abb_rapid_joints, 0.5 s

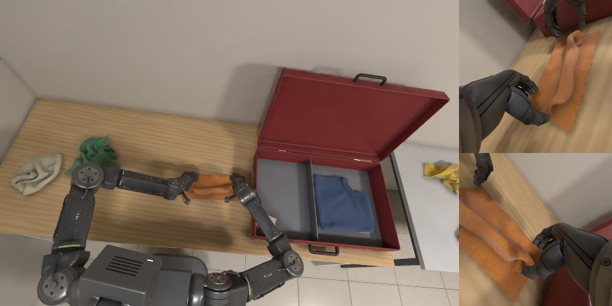R joints 30 61 -41 111 46 -55 28, 520 -274 852, 5 2 -100, 96 26 6, 50, tips 12 8 105, 17 70 105, 3 70 105, -10 71 102, -23 73 92. L joints 91 13 -116 100 40 -50 82, 501 -73 852, 5 -3 -100, -85 52 -5, 50, tips 12 -8 104, 18 -71 106, 3 -71 106, -11 -71 102, -23 -73 92. Torso joints 701. Base. Camera 125 -152 1965, 45 -7 -89, 7 -99 12
T_ROB_R: MoveAbsJ [29.7,61.2,-41.2,111.1,46.4,-55.0,27.9], vmax, fine, tool0;
T_ROB_R: g_MoveTo 49.9;
T_ROB_R: Set_thumb [12.3,7.8,104.5];
T_ROB_R: Set_index [17.4,70.3,105.1];
T_ROB_R: Set_middle [3.5,70.4,104.8];
T_ROB_R: Set_ring [-10.3,70.7,101.9];
T_ROB_R: Set_little [-23.3,73.0,91.9];
T_ROB_L: MoveAbsJ [90.6,13.3,-115.9,100.3,40.5,-49.6,82.1], vmax, fine, tool0;
T_ROB_L: g_MoveTo 49.6;
T_ROB_L: Set_thumb [12.3,-8.4,104.5];
T_ROB_L: Set_index [17.6,-70.5,105.5];
T_ROB_L: Set_middle [3.1,-70.6,105.5];
T_ROB_L: Set_ring [-10.8,-71.3,101.8];
T_ROB_L: Set_little [-23.1,-72.7,91.8];
Set_torso [700.6];
Set_base [0.0,0.0,0.0];

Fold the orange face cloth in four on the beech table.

T_ROB_R: MoveAbsJ [31.1,65.3,-39.2,119.5,49.7,-61.7,31.8], vmax, fine, tool0;
T_ROB_R: g_MoveTo 59.8;
T_ROB_R: Set_thumb [12.3,2.8,104.5];
T_ROB_R: Set_index [17.4,75.2,105.1];
T_ROB_R: Set_middle [3.5,75.3,104.8];
T_ROB_R: Set_ring [-10.3,75.9,101.9];
T_ROB_R: Set_little [-22.8,76.3,91.3];
T_ROB_L: MoveAbsJ [97.7,23.4,-115.4,111.3,46.3,-54.6,83.2], vmax, fine, tool0;
T_ROB_L: g_MoveTo 59.5;
T_ROB_L: Set_thumb [12.3,-3.4,104.5];
T_ROB_L: Set_index [17.6,-75.5,105.5];
T_ROB_L: Set_middle [3.1,-75.6,105.5];
T_ROB_L: Set_ring [-10.8,-76.2,101.8];
T_ROB_L: Set_little [-23.1,-77.4,90.8];
Set_torso [705.9];
Set_base [0.1,0.0,0.0];
